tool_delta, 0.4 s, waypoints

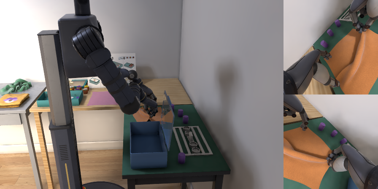R 45 713 1402, 0 100 3, 97 -1 25, 0, tips 18 48 121, 25 58 127, 6 51 123, -11 43 56, -22 42 51. L 25 719 1593, -1 100 -1, -98 -1 18, 84, tips 15 3 125, 24 -96 125, 6 -96 126, -10 -40 66, -21 -39 60. Base. Camera 765, -1 38 93, 100 1 0

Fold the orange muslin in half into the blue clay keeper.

R500500500t498505498i497487495m500498498r500500500l500500500 L501504502500500499499t500499500i500500500m500500500r500500499l501500500 B500500500
